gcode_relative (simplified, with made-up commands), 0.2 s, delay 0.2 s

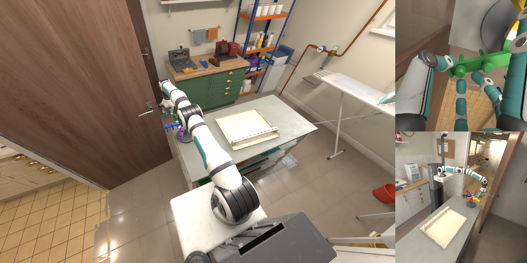R 828 46 201, 6 -1 -100, -76 64 -5, 33, tips 0 -24 146, 110 -36 132, 15 21 147, -14 20 146, -111 -36 131. Base. Camera 15 158 933, 58 -25 -78, -39 -92 0

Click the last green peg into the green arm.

G91 G1 X0.3 Y-0.5 Z9.9 A0.0 B0.0 C0.0 S30.7
M100 (index) -1.3 -0.2 1.4
M100 (middle) -2.5 -4.1 -0.5
M100 (ring) 0.8 -1.0 0.0
